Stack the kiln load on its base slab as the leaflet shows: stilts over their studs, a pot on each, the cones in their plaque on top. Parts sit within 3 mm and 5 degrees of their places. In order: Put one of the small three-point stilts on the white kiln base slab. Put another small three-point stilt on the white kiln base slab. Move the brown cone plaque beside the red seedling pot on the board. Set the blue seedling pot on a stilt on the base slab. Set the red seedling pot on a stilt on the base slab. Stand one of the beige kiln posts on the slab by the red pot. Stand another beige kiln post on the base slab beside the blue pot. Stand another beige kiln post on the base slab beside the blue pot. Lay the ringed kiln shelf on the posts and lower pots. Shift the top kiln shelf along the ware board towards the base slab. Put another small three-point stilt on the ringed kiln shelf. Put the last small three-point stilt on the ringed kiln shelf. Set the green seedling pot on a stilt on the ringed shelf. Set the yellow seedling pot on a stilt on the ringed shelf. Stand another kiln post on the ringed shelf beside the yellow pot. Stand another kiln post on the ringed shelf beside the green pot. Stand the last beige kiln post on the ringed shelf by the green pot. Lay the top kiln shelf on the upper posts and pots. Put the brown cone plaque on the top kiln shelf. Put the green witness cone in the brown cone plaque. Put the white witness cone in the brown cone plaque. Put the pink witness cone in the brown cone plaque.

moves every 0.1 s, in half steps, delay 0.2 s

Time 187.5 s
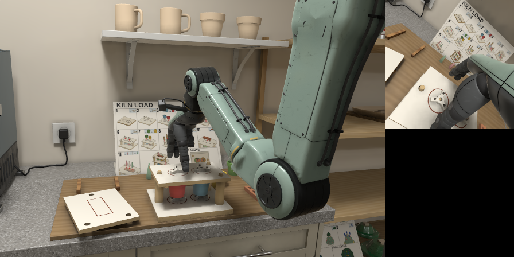C512 R490567473501600499469501595115t520487648i530624650m508625650r486549579e540549379

R509464513t500507501i500493500m500493500
R523470533t500510501i500491500m500490500
R539488550t500510500i500492499m500490500
R550502567t499510500i500493499m500489500
R558510578t499510500i500491500m500489500
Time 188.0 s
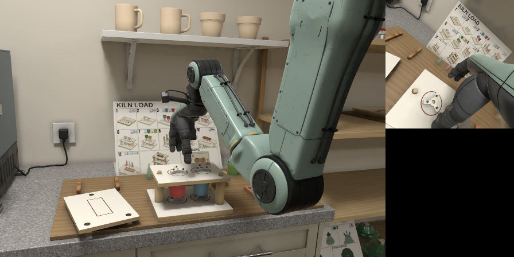C512 R494562478501600499469501595101t520496649i530614650m508617650r486549579e539547385

R562514583500502500500t500511500i500490500m500489500
R565514584t500501500i500499500m500499500
R565514584503502501500t500505500i500498500m500498500r500500499
R563514585t500501500m500498500r500500501
R563514585t500504500i500495500m500495500
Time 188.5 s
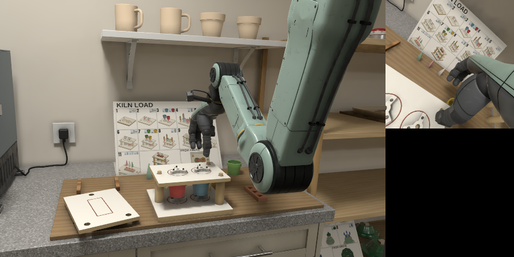C512 R510565500500600498470502595078t519507649i530605650m508604650r486549579e541544399

R563514585502502499500t500504500i500496500
R563514585i500499500m500499500r500500499
R563512585t500500499i500499500m500499500r501500500
R560514579504502500500t501500500
R555520573t500504500i500497500m500497500r500500499
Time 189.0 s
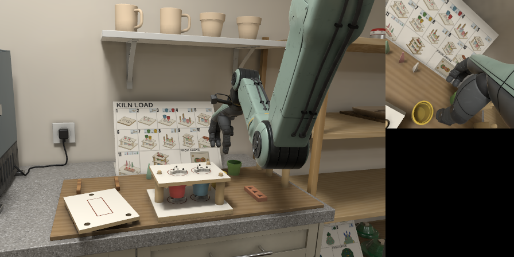C512 R528569523500600498471502596068t519513649i530601650m508600650r486549579e546536417

R544536561502502499500t500501500i501499500m500499500r499500500
R532550546
R520554526m500501500r500500501
R507544510
R498524501
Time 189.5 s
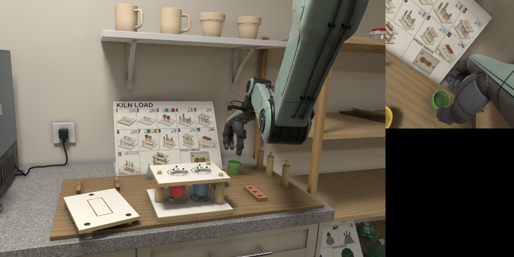C512 R541579540500600498472502596066t520513648i531599650m508598650r486549580e551528428

hold
R498502496
hold
hold
hold
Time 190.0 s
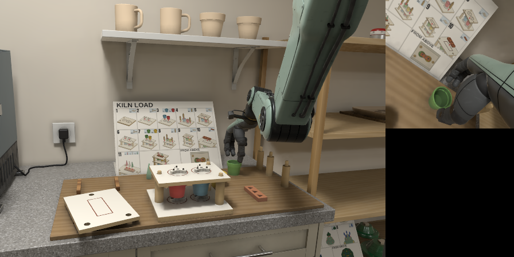C512 R541583541500600499472501596067t519513648i531599650m508599650r487549580e551529428

R498514501
R498526501502500499500
R500528500
R500522500
R499512498
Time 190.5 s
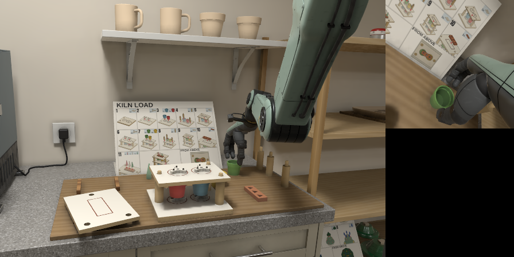C512 R541587541500600500472500596067t519513648i531599650m508599650r487549580e550529428

hold
R500500500
Rt500502500i500498500m500498500
Rt500506500i500495500m500495500
hold
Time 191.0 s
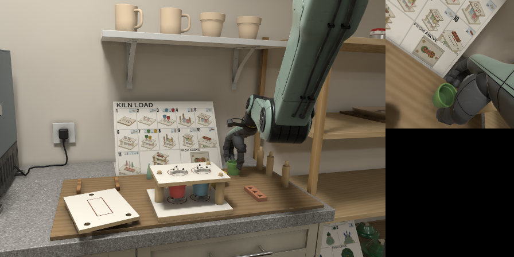C512 R541589541501600500472500596066t519513648i531599650m508599650r487549580e550529428

Rt500505500i500495500m500495500
Rt500504500i500495500m500495500
Ri500495500m500495500
Rt500503500i500495500m500495500
Rt500499500i500499500m500495500
